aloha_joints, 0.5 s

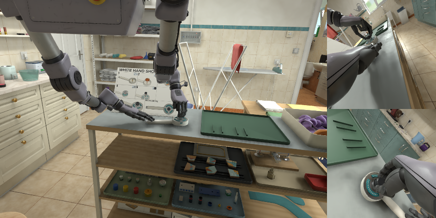R joints 38 -3 36 -13 -110 162, 478 -308 62, 0 0 -100, -94 -34 0, 22, tips 15 28 124, 22 64 125, 5 65 125, -12 43 55, -28 40 51. L joints 20 -9 39 -133 63 77, 438 -58 -9, -5 -22 -97, -12 97 -21, 29, tips 55 -104 74, 30 -143 97, 5 -153 102, -20 -144 98, -44 -120 88. Torso joints 647. Base. Camera -590 -206 459, 94 0 -33, 1 -100 3
[0.340, -0.161, 0.673, -2.323, 1.092, 1.340, 0.31, 0.055, -0.104, 0.074, 0.030, -0.143, 0.097, 0.005, -0.153, 0.102, -0.020, -0.144, 0.098, -0.044, -0.120, 0.088, 0.669, -0.044, 0.624, -0.232, -1.913, 2.821, 0.23, 0.015, 0.028, 0.124, 0.022, 0.064, 0.125, 0.005, 0.065, 0.125, -0.012, 0.043, 0.055, -0.028, 0.040, 0.051, 0.647, 0.000, 0.000, 0.000]

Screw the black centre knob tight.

[0.342, -0.163, 0.671, -2.367, 1.086, 1.368, 0.15, 0.056, -0.104, 0.074, 0.030, -0.143, 0.097, 0.005, -0.138, 0.116, -0.020, -0.144, 0.098, -0.044, -0.122, 0.085, 0.638, -0.058, 0.666, -0.293, -1.908, 2.745, 0.26, 0.015, 0.027, 0.124, 0.022, 0.065, 0.125, 0.005, 0.067, 0.125, -0.012, 0.043, 0.056, -0.027, 0.040, 0.051, 0.646, 0.000, 0.000, 0.000]
